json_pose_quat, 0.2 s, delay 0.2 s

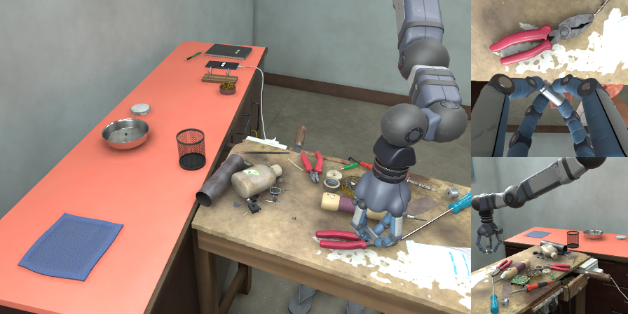R 533 47 99, 3 0 -100, 69 72 2, 32, tips 0 -22 146, 17 0 146, 0 26 146, -13 0 146. Base. Camera 1117 -6 667, -74 -32 -59, -39 92 0
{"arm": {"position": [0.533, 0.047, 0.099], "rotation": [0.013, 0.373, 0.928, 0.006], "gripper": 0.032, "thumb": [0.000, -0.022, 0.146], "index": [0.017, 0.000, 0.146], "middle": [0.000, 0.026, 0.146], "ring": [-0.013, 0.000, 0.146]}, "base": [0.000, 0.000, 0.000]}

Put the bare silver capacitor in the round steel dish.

{"arm": {"position": [0.533, 0.047, 0.100], "rotation": [0.012, 0.377, 0.926, 0.006], "gripper": 0.017, "thumb": [0.000, -0.014, 0.143], "index": [0.004, 0.000, 0.140], "middle": [0.000, 0.014, 0.141], "ring": [0.000, 0.000, 0.140]}, "base": [0.000, -0.009, 0.000]}
